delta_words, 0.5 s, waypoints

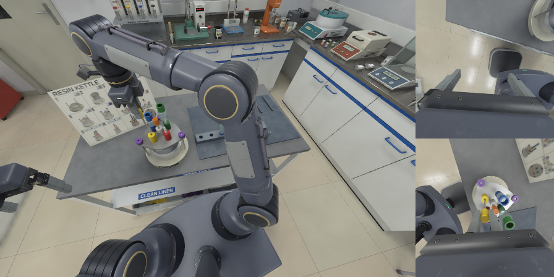R -240 345 351, 0 100 0, -10 0 100, 18. L -427 373 79, 0 100 0, 93 0 37, 110. Base. Head -22 55. Camera 659, 0 82 57, 100 0 0

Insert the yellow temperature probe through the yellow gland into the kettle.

R right 1 down 12 away 1 tipaway 0 close 18 L right 0 B500500500
